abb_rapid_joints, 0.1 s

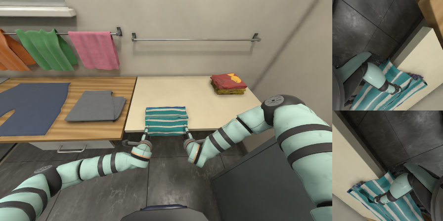R joints 94 42 -123 116 26 -84 -24, 533 -128 738, 99 14 0, 0 0 -100, 63, tips 12 1 105, 18 77 106, 3 77 105. L joints 49 35 -67 111 19 -89 -75, 535 70 738, 99 -14 0, 0 0 100, 63, tips 13 -1 105, 18 -77 105, 3 -77 105. Torso joints 160. Base. Head -3 34. Camera 205 -4 1270, 67 -4 -75, -5 -100 1
T_ROB_R: MoveAbsJ [94.0,42.3,-122.8,116.0,25.8,-83.9,-24.3], vmax, fine, tool0;
T_ROB_R: g_MoveTo 63.0;
T_ROB_R: Set_thumb [12.4,1.4,104.8];
T_ROB_R: Set_index [17.6,76.9,105.6];
T_ROB_R: Set_middle [3.4,77.0,105.3];
T_ROB_L: MoveAbsJ [49.0,35.5,-67.2,110.9,19.2,-88.8,-74.7], vmax, fine, tool0;
T_ROB_L: g_MoveTo 63.4;
T_ROB_L: Set_thumb [12.5,-1.3,104.5];
T_ROB_L: Set_index [17.9,-77.0,105.4];
T_ROB_L: Set_middle [3.4,-77.5,105.3];
Set_torso [160.1];
Set_base [0.0,0.0,0.0];
Set_head [-2.9,34.4];

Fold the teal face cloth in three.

T_ROB_R: MoveAbsJ [93.9,42.9,-122.4,118.3,26.7,-86.3,-23.8], vmax, fine, tool0;
T_ROB_R: g_MoveTo 62.5;
T_ROB_R: Set_thumb [12.5,1.4,104.8];
T_ROB_R: Set_index [17.6,76.9,105.5];
T_ROB_R: Set_middle [3.4,77.1,105.3];
T_ROB_L: MoveAbsJ [48.1,35.7,-66.8,113.3,19.6,-91.2,-74.4], vmax, fine, tool0;
T_ROB_L: g_MoveTo 63.0;
T_ROB_L: Set_thumb [12.6,-1.3,104.6];
T_ROB_L: Set_index [17.9,-76.6,105.2];
T_ROB_L: Set_middle [3.4,-77.6,105.3];
Set_base [-0.2,0.0,0.0];
Set_head [-3.0,34.3];
